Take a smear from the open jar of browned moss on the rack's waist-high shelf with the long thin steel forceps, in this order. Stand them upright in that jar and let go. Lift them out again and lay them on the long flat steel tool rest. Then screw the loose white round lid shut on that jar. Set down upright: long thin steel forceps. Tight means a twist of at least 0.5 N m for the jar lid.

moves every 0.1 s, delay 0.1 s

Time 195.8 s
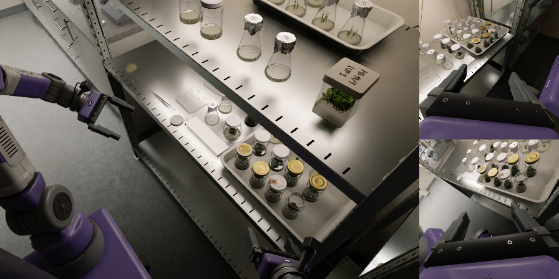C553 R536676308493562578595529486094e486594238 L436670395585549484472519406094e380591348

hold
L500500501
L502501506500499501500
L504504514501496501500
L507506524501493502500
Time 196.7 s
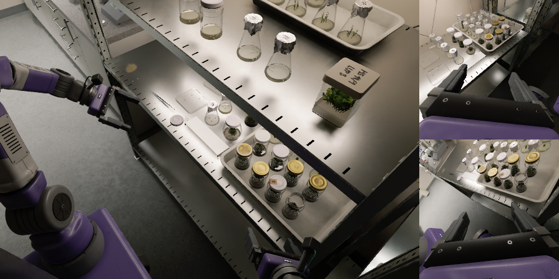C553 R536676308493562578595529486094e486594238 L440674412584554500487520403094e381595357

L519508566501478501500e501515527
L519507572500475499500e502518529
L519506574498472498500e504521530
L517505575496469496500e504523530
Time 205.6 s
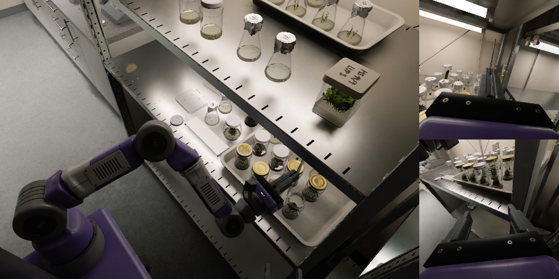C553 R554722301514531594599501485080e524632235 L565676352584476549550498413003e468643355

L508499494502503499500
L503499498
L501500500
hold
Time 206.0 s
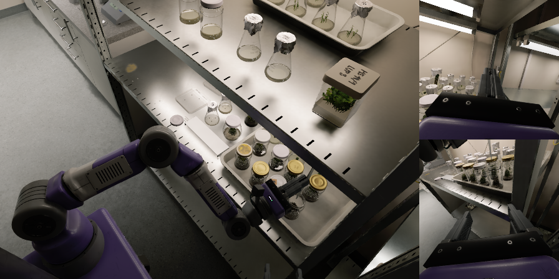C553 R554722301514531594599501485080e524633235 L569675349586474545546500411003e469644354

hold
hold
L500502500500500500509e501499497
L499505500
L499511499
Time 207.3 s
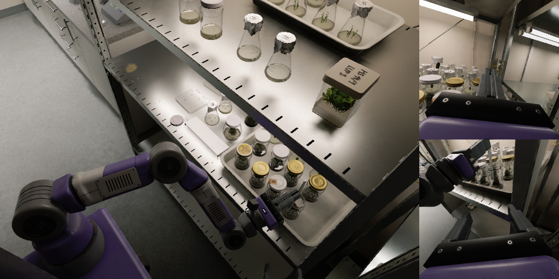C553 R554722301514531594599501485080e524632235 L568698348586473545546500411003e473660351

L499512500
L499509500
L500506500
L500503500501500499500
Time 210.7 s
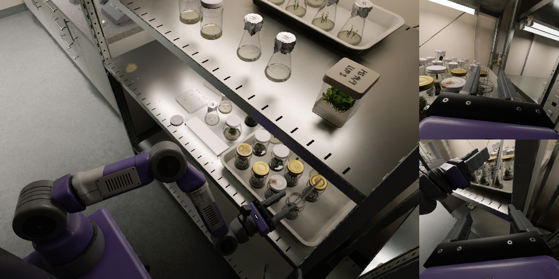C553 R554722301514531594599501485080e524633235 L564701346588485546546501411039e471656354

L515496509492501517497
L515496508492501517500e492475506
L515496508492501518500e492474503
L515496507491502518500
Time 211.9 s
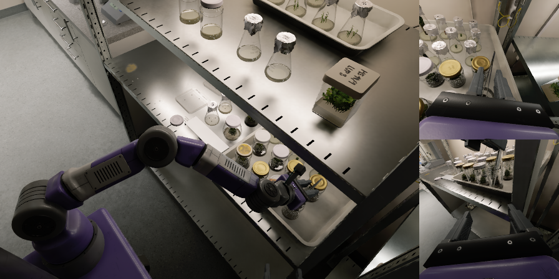C553 R554722301514531594599501485080e524633235 L582701355578552536541501409025e469643353

L501501501
hold
L500500500500499500474
hold
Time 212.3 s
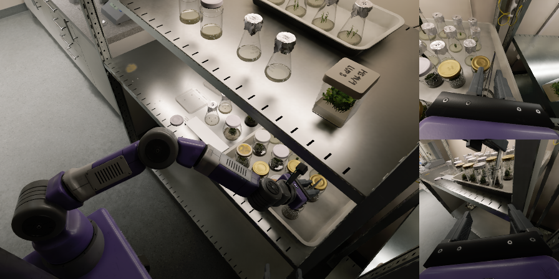C553 R554722301514531594599501485080e524633235 L582702356577552536542501409025e469643353

L500500500500500500500
hold
hold
hold
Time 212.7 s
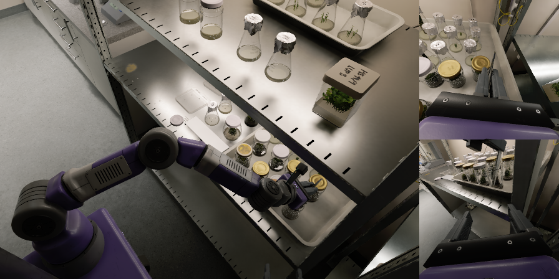C553 R554722301514531594599501485080e524633235 L582702356577552536542501409003e469643353

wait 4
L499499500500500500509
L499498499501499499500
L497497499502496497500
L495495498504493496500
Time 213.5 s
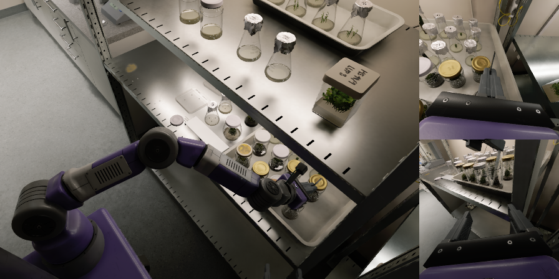C553 R554722301514531594599501485080e524633235 L582701356578551538543501410002e469643352

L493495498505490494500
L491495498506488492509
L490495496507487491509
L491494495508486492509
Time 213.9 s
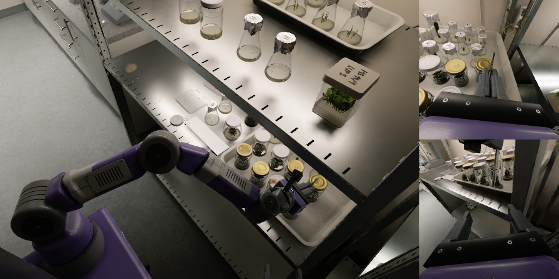C553 R554722301514531594599501485080e524633235 L578699355575540552556503417008e471643347

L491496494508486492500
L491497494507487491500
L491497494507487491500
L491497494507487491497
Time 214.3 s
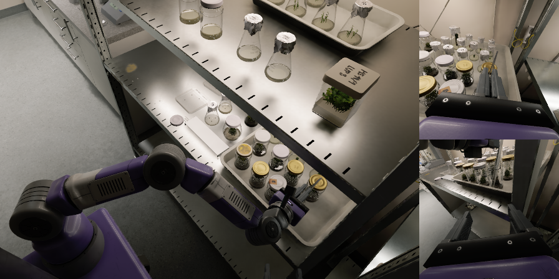C553 R554722301514531594599501485080e524633235 L574697352567524570572503430007e475648337

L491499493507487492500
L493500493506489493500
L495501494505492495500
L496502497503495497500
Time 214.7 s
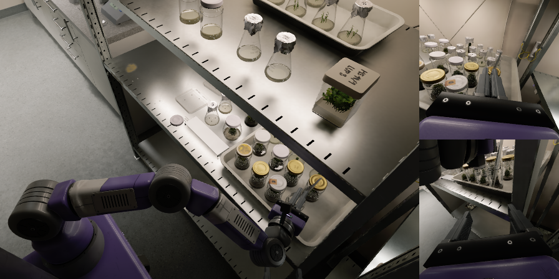C553 R554722301514531594599501485080e524633235 L571697349556510582583501444000e478656328

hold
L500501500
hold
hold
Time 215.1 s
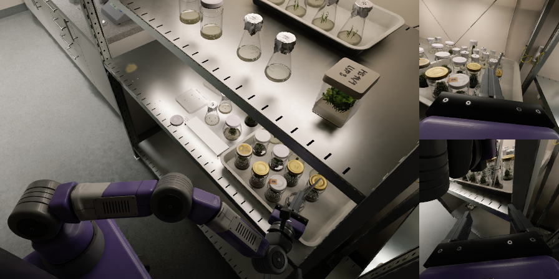C553 R554722301514531594599501485080e524633235 L570697349554508584584500446000e478658326

L501500501499502501509
L502500502497504503526
L504501505495508506500
L506502506493512508536
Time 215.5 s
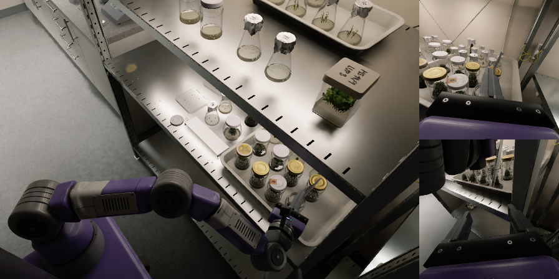C553 R554722301514531594599501485080e524633235 L571697350558514580581502441011e477654331

L507502506492514509500
L507502506491514510500
L506502506491514510500
L506502506491514510500
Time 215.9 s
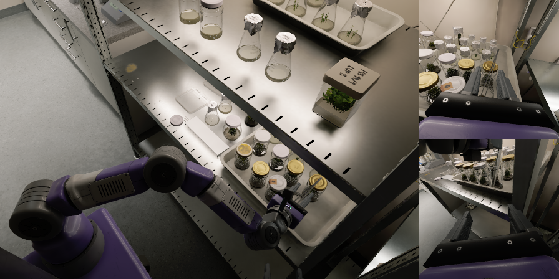C553 R554722301514531594599501485080e524633235 L574698352570531564567504426036e473645343

L507504505491514510500
L509505506492513509493
L512507506493511508500
L513509507495509506490
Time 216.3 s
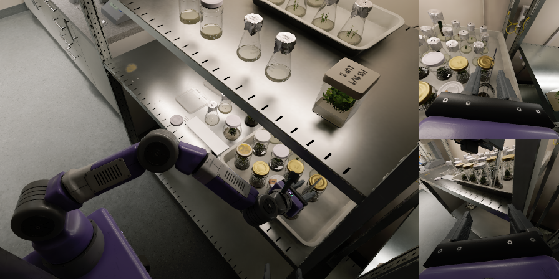C553 R554722301514531594599501485080e524633235 L578700355575548546551502414036e469642351

L512509505496506504500
L508507504498504502500
L504503501499502501500
hold
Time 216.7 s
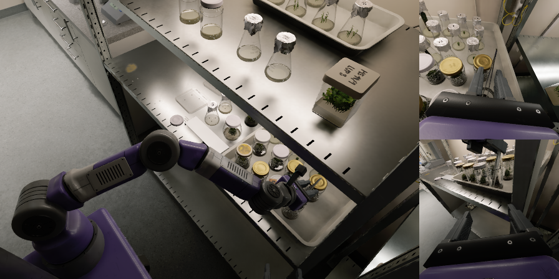C553 R554722301514531594599501485080e524633235 L582703357576552539545501411026e470645352

hold
L500500500500500500474
hold
hold
L500500500
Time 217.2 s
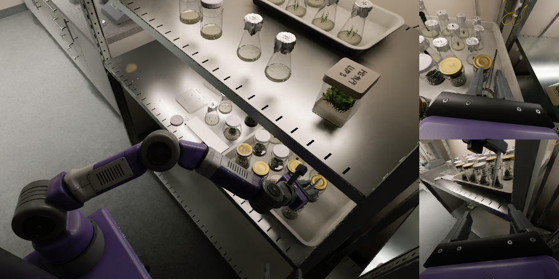C553 R554722301514531594599501485080e524633235 L582703357576552539545501411020e470645352

hold
hold
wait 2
L500499500500499500500
L499498499501498499500
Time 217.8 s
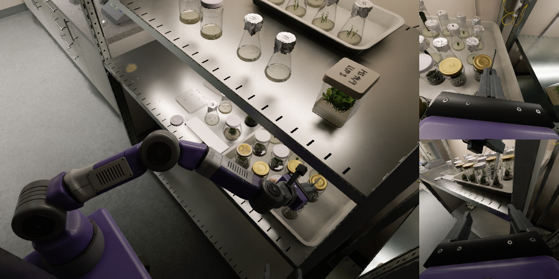C553 R554722301514531594599501485080e524633235 L582703357575552539546501411002e470645352

L497496498503495497500
L494495498505492495500
L492494497507490492500
L491493496508488491500
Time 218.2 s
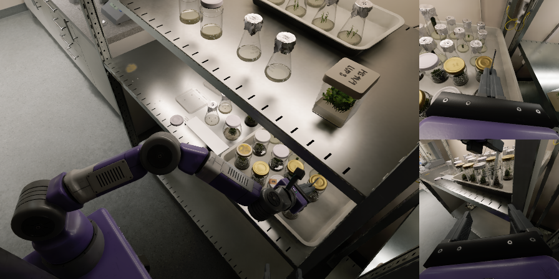C553 R554722301514531594599501485080e524633235 L579701356574544550555503416002e471645348

L490494495508486491500
L490494494508486490500
L490495494509486490500
L490496493509486490500
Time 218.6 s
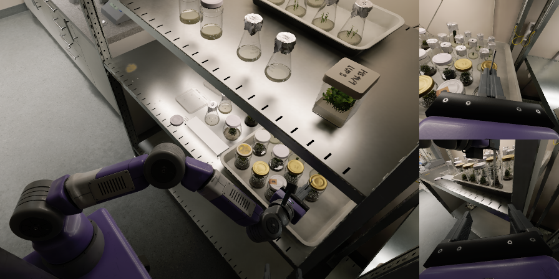C553 R554722301514531594599501485080e524633235 L575698353567527569571503429002e475648339

L490497492508486491500
L491498492508487491500
L493500493506490493500
L496501495504493495500
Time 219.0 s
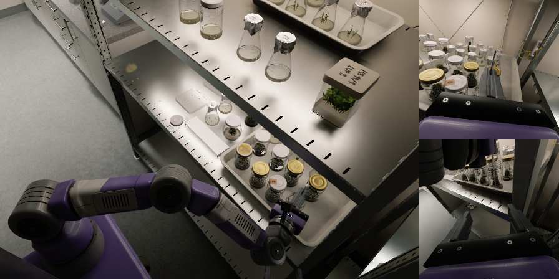C553 R554722301514531594599501485080e524633235 L572698350556511582583501444002e478657328

L498501498
L499501500501499499500
hold
L500501500
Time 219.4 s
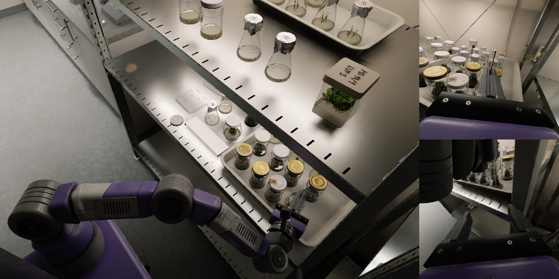C553 R554722301514531594599501485080e524633235 L571698350553507584584500446002e478659326

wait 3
L500501500500500500509
L500501499501500500500
hold
L500501500500500500538
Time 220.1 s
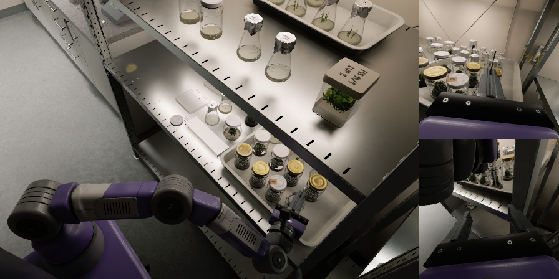C553 R554722301514531594599501485080e524633235 L571698349554507584584500446002e478660326

hold
hold
hold
hold
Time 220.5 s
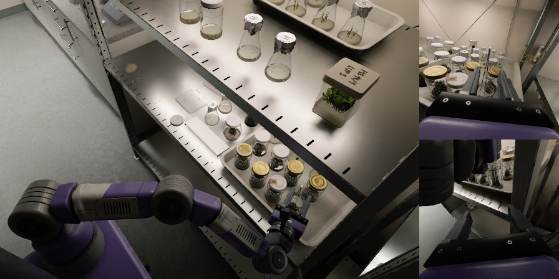C553 R554722301514531594599501485080e524633235 L571699349554507584584500446040e478660326

hold
hold
L499500499
L498500497
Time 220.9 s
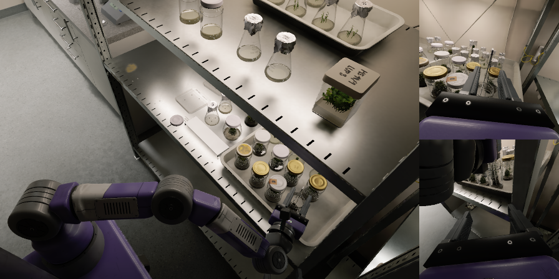C553 R554722301514531594599501485080e524633235 L571699349554507584584500446040e478660326

L496499493
L493499489
L492498487
L492499487
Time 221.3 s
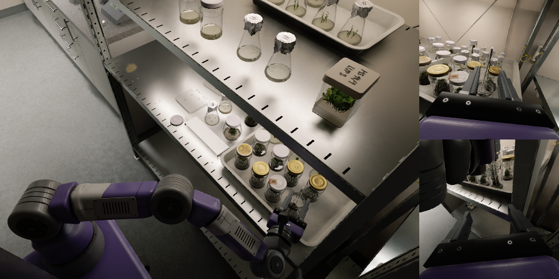C553 R554722301514531594599501485080e524633235 L568698345554507584584500446040e478658325

L494499491
L497500496
L499500499
hold
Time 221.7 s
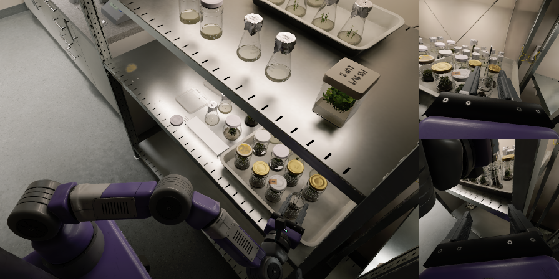C553 R554722301514531594599501485080e524633235 L567698342554507584584500446040e478657324

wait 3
L501500503500500500496
L502500506501500500489
L503501510
L504502512500500500491
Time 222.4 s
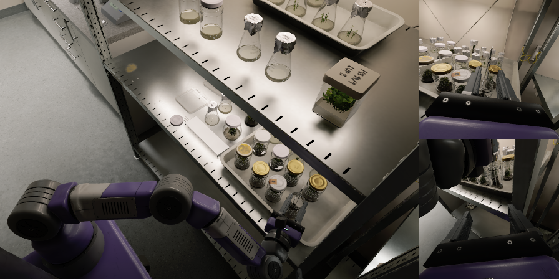C553 R554722301514531594599501485080e524633235 L567698345554506584584500446029e478657325

L504501511
L503500507
L501500503501500500500
hold
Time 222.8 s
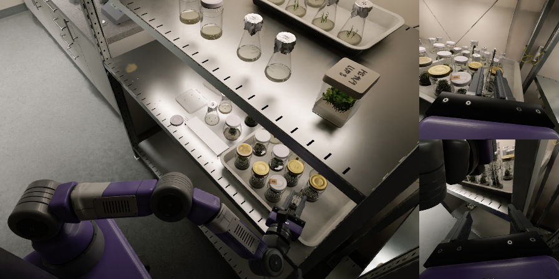C553 R554722301514531594599501485080e524633235 L569698348553506584584500446026e478658327

hold
L500500500500500500474
hold
hold
hold
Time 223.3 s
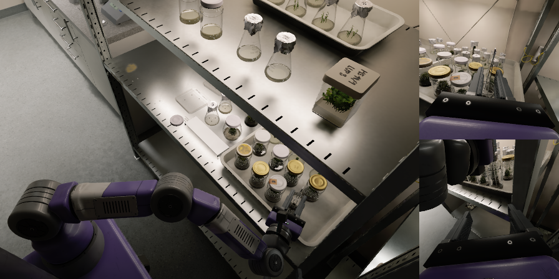C553 R554722301514531594599501485080e524633235 L569698348553506584584501446016e478658327

hold
hold
hold
L501500501498500500500
L501499501497500501500
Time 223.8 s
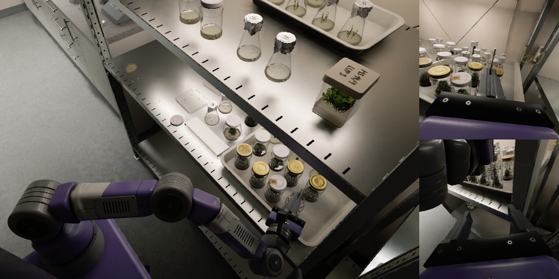C553 R554722301514531594599501485080e524633235 L569698348553506584584501446002e478658327

hold
hold
hold
L500495501
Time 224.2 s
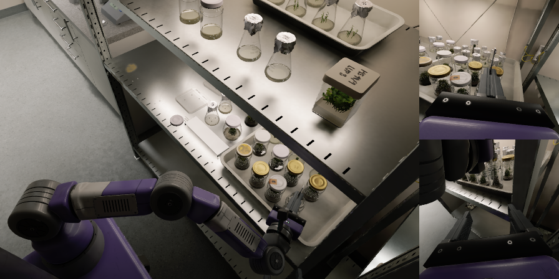C553 R554722301514531594599501485080e524633235 L569698348553509584584500446002e478657327

L500488501
L500476500
L500466500
L500458500
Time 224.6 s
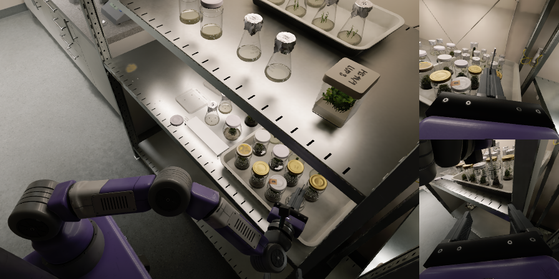C553 R554722301514531594599501485080e524633235 L569689349553509584584500446002e477651329

L499455500
L496460503498499500500
L490469507496498500500
L481483512492496500500
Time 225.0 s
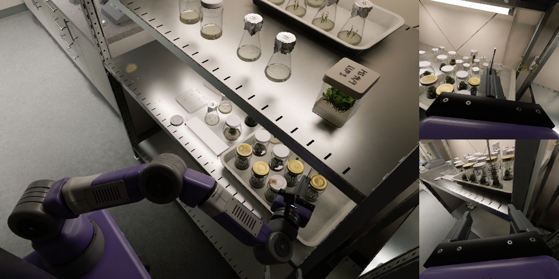C553 R554722301514531594599501485080e524633235 L567672350552511584585499447002e474639332

L473495518489494500500
L466505523486492499500
L461511525485491499500
L460515526484491499500
